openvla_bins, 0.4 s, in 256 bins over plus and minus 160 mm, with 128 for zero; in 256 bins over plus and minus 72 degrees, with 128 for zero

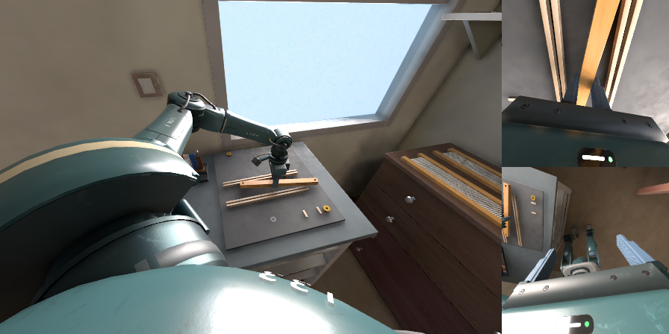R 363 21 94, 0 74 67, 68 49 -54, 110. L 98 63 697, -1 74 67, -6 -67 74, 22. Base. Head 47 42. Camera 551, 0 -74 -67

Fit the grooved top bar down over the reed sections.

128 128 128 128 128 128 255 86 97 104 128 127 127 0 128 128 128 128 128
